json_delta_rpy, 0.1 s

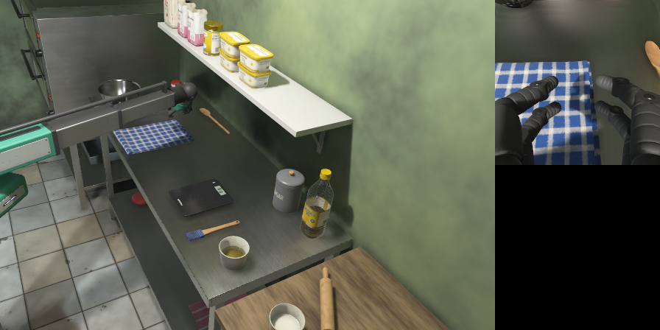R 378 967 122, -44 53 -72, 72 69 6, 44, tips 19 -30 147, 18 30 147, -18 30 147, -18 -30 147. Camera 1059 -688 1039, -15 81 -56, 97 24 9

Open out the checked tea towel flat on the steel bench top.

{"arm": {"position": {"x": -0.2, "y": 0.8, "z": -9.3}, "rotation": {"roll": -2.4, "pitch": -1.6, "yaw": 0.1}}}
